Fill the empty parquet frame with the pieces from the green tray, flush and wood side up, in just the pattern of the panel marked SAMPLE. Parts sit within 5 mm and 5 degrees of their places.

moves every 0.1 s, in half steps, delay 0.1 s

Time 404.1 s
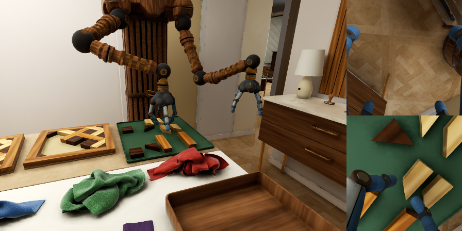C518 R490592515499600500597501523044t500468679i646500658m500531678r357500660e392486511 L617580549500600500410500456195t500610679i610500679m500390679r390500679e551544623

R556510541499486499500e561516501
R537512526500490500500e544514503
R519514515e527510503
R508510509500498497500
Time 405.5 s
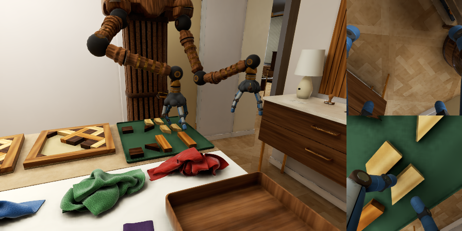C518 R505596524500600500594500535044t500468679i646500658m500531678r357500660e407489511 L617580549500600500410500456195t500610679i610500679m500390679r390500679e551544623

R500514503
R501520501
R500522500
R499518501
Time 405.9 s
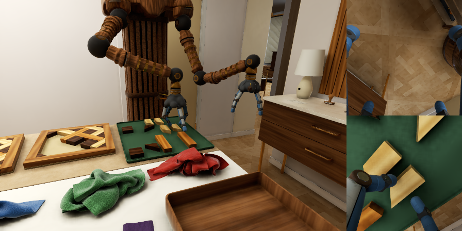C518 R505599524500600500594500535044t500468679i646500658m500531678r357500660e408491512 L617580549500600500410500456195t500610679i610500679m500390679r390500679e551544623

R497512503
hold
R499500501
hold
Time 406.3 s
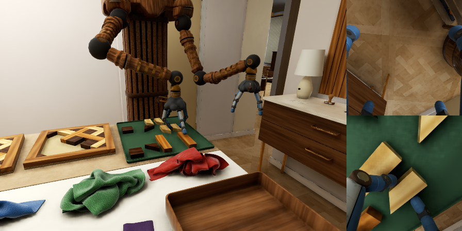C518 R505602524500600500594500535044t500468679i646500658m500531678r357500660e408493512 L617580549500600500410500456195t500610679i610500679m500390679r390500679e551544623

hold
Rt500503500m500498501r497500497
Rt500505500m500496501
Rt500505500
Rt500502499m500498499r497500497
Rt500505498i499500501m500493497r498500498
Rt500509495i495500504m500486493r501500501
R500496503t500512494i491500507m500482491r505500504
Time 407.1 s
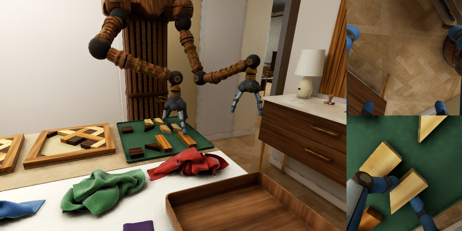C518 R505602524500600500594500535036t500473679i645500658m500528679r358500661e408493512 L617580549500600500410500456195t500610679i610500679m500390679r390500679e551544623

R500490503i492500507r508500506
R499480501t500511495i492500506r508500506
R497470500i492500506r508500506
R497464500i492500506r508500505
